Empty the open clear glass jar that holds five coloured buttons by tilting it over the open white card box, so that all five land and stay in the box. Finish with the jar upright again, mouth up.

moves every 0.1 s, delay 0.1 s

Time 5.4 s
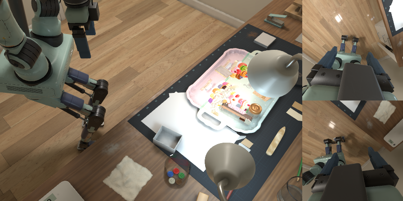C551 R451616394500600500502500400094e384584414 L464612480500600500502500400094e412592518

hold
R504505494500500498500
R509512485500501496500
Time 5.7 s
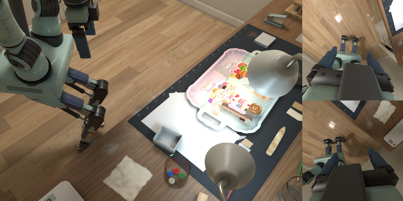C551 R451616394500600500502500400094e384584414 L464612480500600500502500400094e412592518

R516521473500501493500
R523529464499502490500
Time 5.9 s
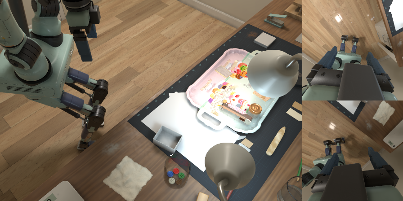C551 R454619390504600500501500400094e384584413 L464612480500600500502500400094e412592518

R527534458499502488500
R529536455499502486500
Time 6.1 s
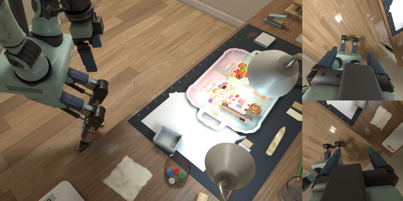C551 R458625384510599500500500400094e385585412 L464612480500600500502500400094e412592518

R530537454499502486500
R530537454499502485500
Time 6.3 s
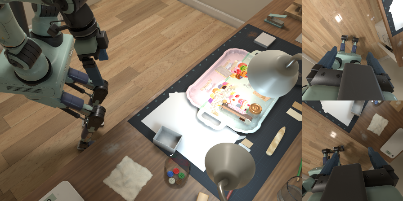C551 R462629378516599499499500400094e386585412 L464612480500600500502500400094e412592518

R530538455499502485500
R530538455499503485500
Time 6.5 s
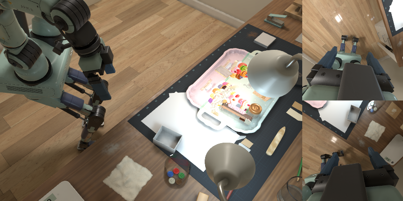C551 R467636370524597499498499400094e388586410 L464612480500600500502500400094e412592518

R531538456498503485500
R531538456498503484500
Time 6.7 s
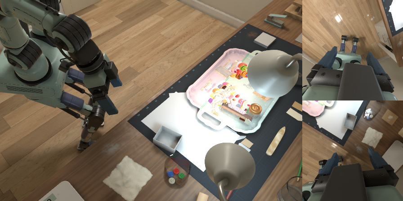C551 R473644361535594498496499400094e393589407 L464612480500600500502500400094e412592518

R532538457498502483500
R532539457499502483500
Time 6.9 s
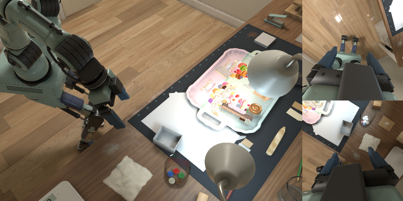C551 R479650353543590496494499400094e397591405 L464612480500600500502500400094e412592518

R533540459499503482500
R533540460499503482500
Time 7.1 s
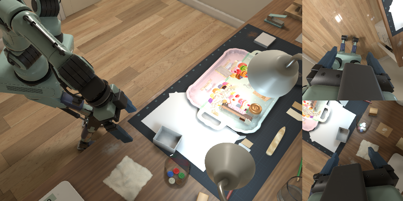C551 R483655348550587496494499400094e399593403 L464612480500600500502500400094e412592518

R534541463498503481500
R534542465498503480500
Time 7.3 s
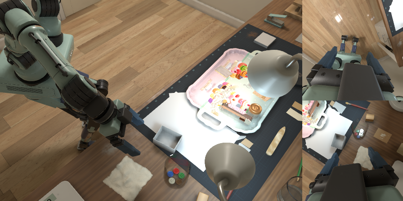C551 R489662342558581495492499400094e403597399 L464612480500600500502500400094e412592518

R532540471499503481500
R527536478499503483500
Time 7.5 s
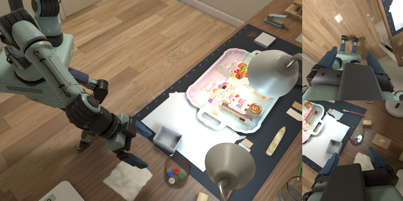C551 R496671335569572492490499401094e408605392 L464612480500600500502500400094e412592518

R520525487499503488500
R511514494
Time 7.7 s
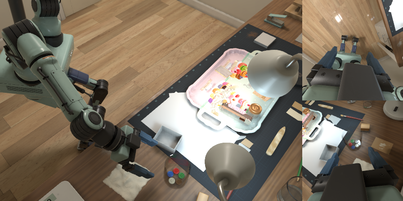C551 R499677331574566491488500401094e410609389 L464612480500600500502500400094e412592518

hold
R501501500500500499500
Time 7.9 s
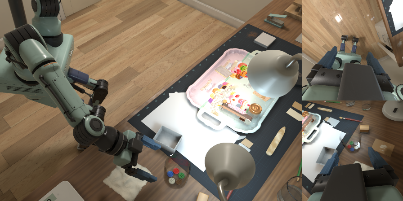C551 R500678331576565490487500401094e410610388 L464612480500600500502500400094e412592518

hold
R500500500
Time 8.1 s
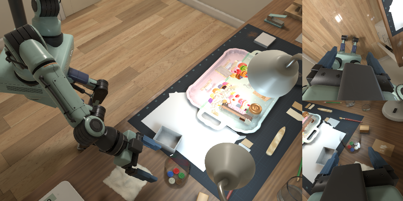C551 R500678331576564490487500401094e410610388 L464612480500600500502500400094e412592518

R503501500
R511507500
R520515499
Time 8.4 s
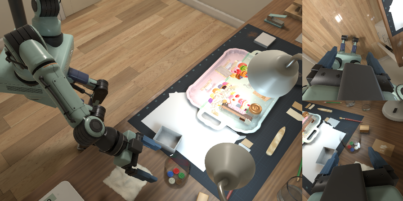C551 R501678331576564490487500401094e411611388 L464612480500600500502500400094e412592518

R529524498
R534527497
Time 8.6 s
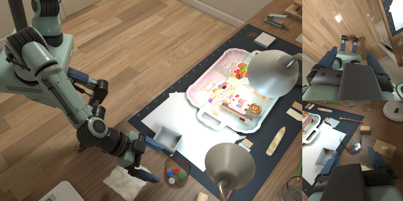C551 R505681331576564490487500401094e414615386 L464612480500600500502500400094e412592518

R531525497
R524520497
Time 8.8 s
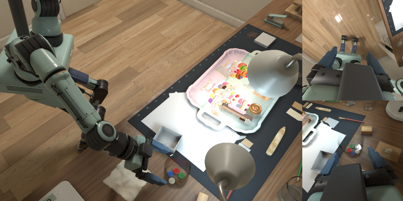C551 R509684330576565490487500401094e416618386 L464612480500600500502500400094e412592518

R516513498
R510509498
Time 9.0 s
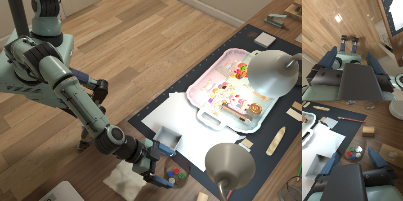C551 R514688330576565490487500401094e419624385 L464612480500600500502500400094e412592518

R506505499
hold
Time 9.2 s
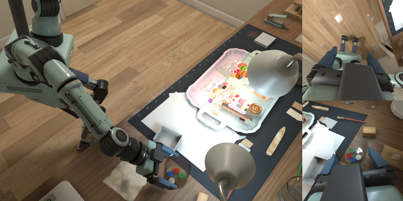C551 R516690330576564490487500401094e421627385 L464612480500600500502500400094e412592518

R501500500
R500499500500500500460
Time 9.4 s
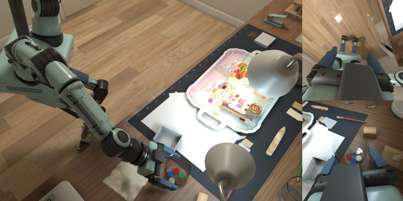C551 R516691329576564490487500401094e422627384 L464612480500600500502500400094e412592518

R500499500500500500460
R500500500500500500460
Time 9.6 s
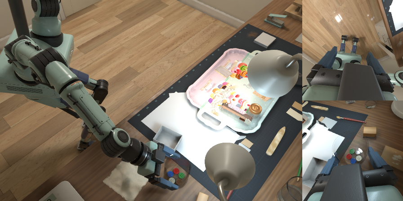C551 R516691329576564490487500401078e422627384 L464612480500600500502500400094e412592518

R500500500500500500490
R500500500500500500490
R500500500500500500490
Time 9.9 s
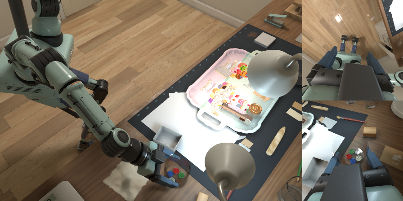C551 R516691330576564490487500401078e422627384 L464612480500600500502500400094e412592518

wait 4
R498486502500498500500
R495474506500495500500
R485463519500491499500
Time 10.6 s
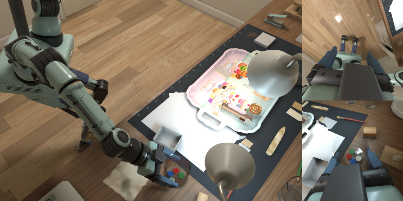C551 R516690330576565491488500401078e421627385 L464612480500600500502500400094e412592518

R473465532500487500500
R468476538500486500500
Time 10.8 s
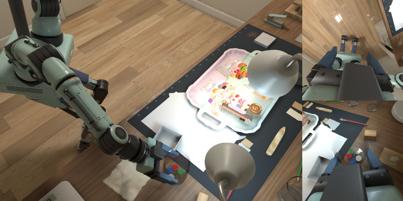C551 R514683333576564495494500400078e417619386 L465612480500600500502500400094e412592518

R470488536500487500500
R481497525
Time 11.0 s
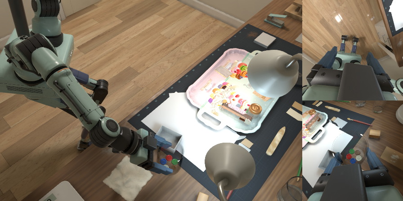C551 R509679338576564500500500400078e414615387 L464612480500600500502500400094e412592518

R490500513
hold
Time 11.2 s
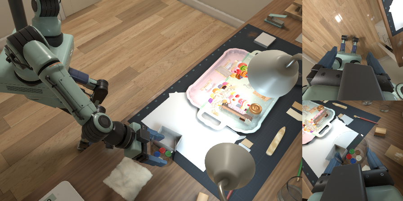C551 R505678344576564505507500400078e411610389 L464612480500600500502500400094e412592518

hold
hold
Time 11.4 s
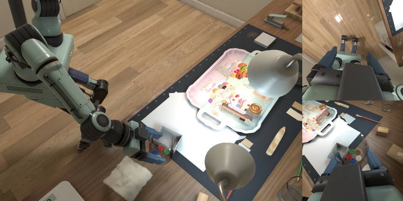C551 R504679344576565505507500400078e410610389 L464612480500600500502500400094e412592518

R500496500497499503500
R500493500493499507500
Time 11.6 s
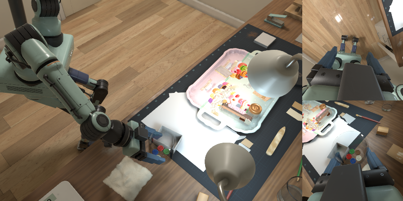C551 R504679344576565505507500400078e410610389 L464612480500600500502500400094e412592518

R500490501489500511500
R499490502486500514500
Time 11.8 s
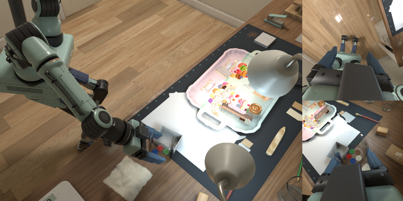C551 R504677344572570502508494401078e411609391 L464612480500600500502500400094e412592518

R498492502484500515500
R497493502484500516500
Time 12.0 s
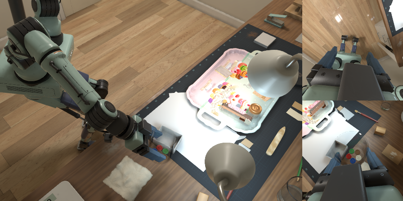C551 R504676345565576495509486401078e413607394 L464612480500600500502500400094e412592518

R497495502483500516500
R496496503483500517500
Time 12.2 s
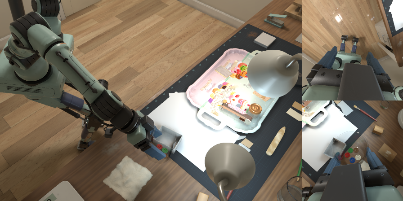C551 R503675345557581488511478403078e414605398 L464612480500600500502500400094e412592518

R495498503483500517500
R494499503484500517500
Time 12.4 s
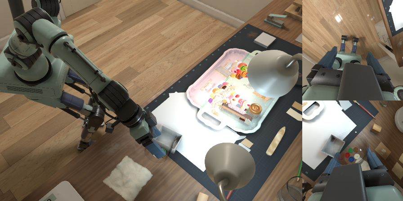C551 R503675345551584481513471405078e415605400 L464612480500600500502500400094e412592518

R493501502484500516500
R493501502484500516500
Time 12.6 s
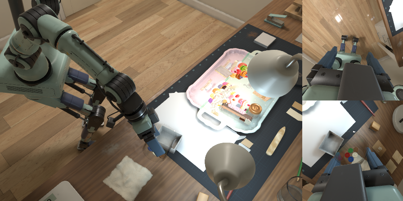C551 R502675346543586473516464408078e418604403 L464612480500600500502500400094e412592518

R493502503483500516500
R494502503483500517500
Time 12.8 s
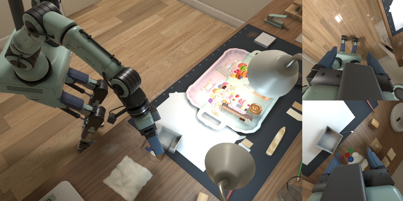C551 R500675346532587463521455413078e421604408 L464612480500600500502500400094e412592518

R494503504483500517500
R495503503483500517500
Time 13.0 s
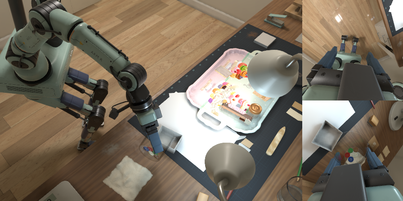C551 R499676347523586454526449418078e424605412 L464612480500600500502500400094e412592518

R495503504483500517500
R496503504483500517500
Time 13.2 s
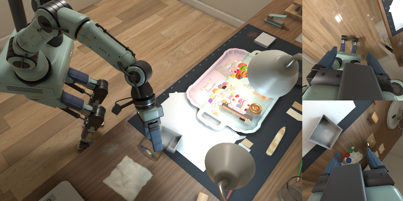C551 R498677347515583446531444423078e428607416 L464612480500600500502500400094e412592518

R497503505484500517500
R499504505484500516500
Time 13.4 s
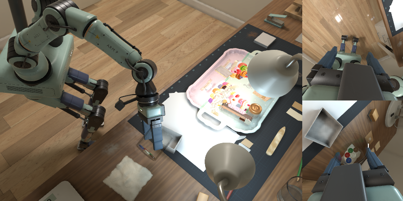C551 R498677348509579440536441427078e430608418 L464612480500600500502500400094e412592518

R500503506484500516500
R501502506483500516500
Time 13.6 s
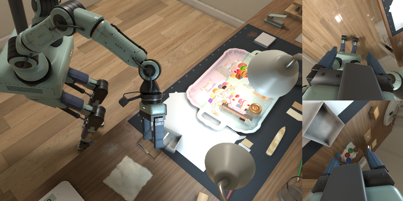C551 R498678349501574433541438433078e433611421 L464612480500600500502500400094e412592518

R503500506484500516500
R504499506485500515500
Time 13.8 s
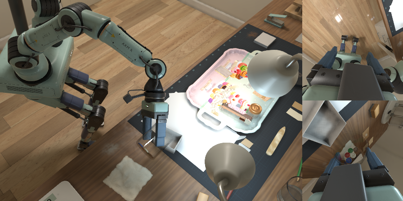C551 R498678350495567426547436439078e437614425 L464612480500600500502500400094e412592518

R504497505487500514500
R504497505488500513500
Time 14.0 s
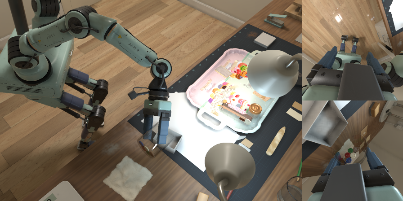C551 R499678351489560420553436445078e440619428 L464612480500600500502500400094e412592518

R504496504488500511500
R504497504489500511500
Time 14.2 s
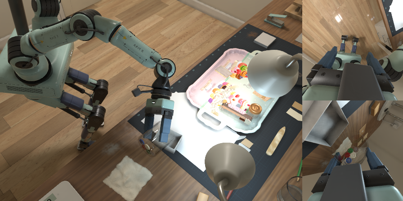C551 R499678352485553417558436449078e443623430 L464612480500600500502500400094e412592518

R504496504489500510500
R505496504489500510500
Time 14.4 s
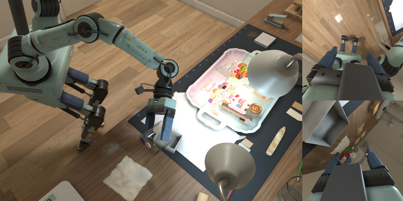C551 R500677352481545413563437454078e446629433 L464612480500600500502500400094e412592518

R505496505489500510500
R505496505490500511500
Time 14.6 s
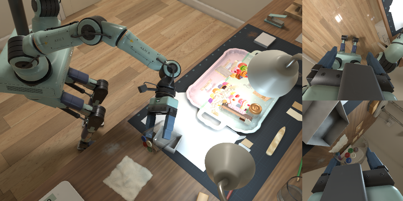C551 R501677353479540411565438457078e447631433 L464612480500600500502500400094e412592518

R505496506490500511500
R505496505490500510500
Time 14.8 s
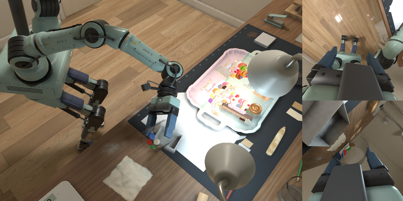C551 R502676354477533408569440461078e448635434 L464612480500600500502500400094e412592518

R505496505490500509500
R504496504492500508500
